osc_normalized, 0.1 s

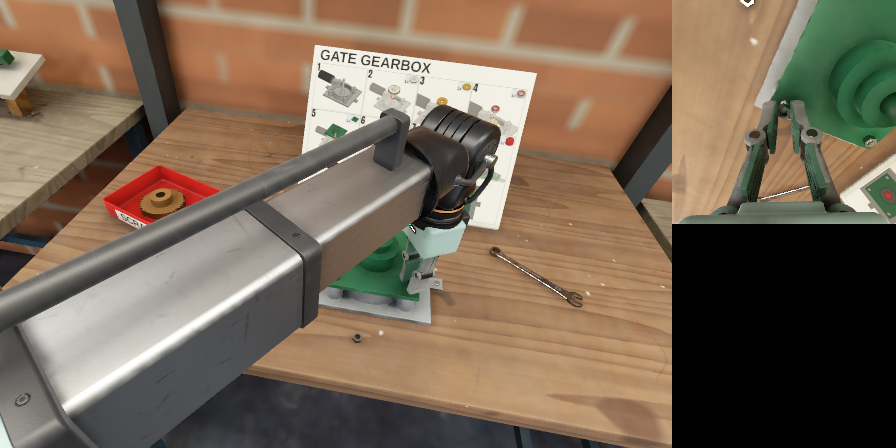R 754 -49 75, 0 0 -100, 52 86 0, 12. Base. Camera 384 -172 512, 59 44 -68, 64 -76 6

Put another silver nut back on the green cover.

[0.000, -0.003, -0.010, 0.000, 0.000, -0.173, 1.00, 0.000, 0.000, 0.000]
